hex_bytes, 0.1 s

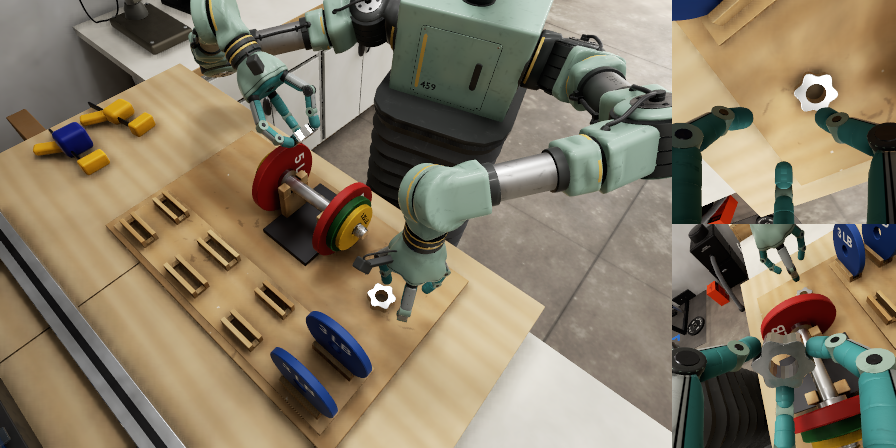R -57 495 563, 59 58 -55, -73 68 -6, 45, tips 0 -31 145, 27 15 145, -25 16 145. L 128 637 319, -2 100 -7, -72 3 69, 63, tips 0 40 147, 34 -20 146, -34 -20 147. Base. Camera 738, 1 81 59, 100 -1 0

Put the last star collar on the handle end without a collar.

7B988D7188A48767C0C9980080080080080080080080080080487B8257EC7CC8048D9800800800800800800800800800800800800
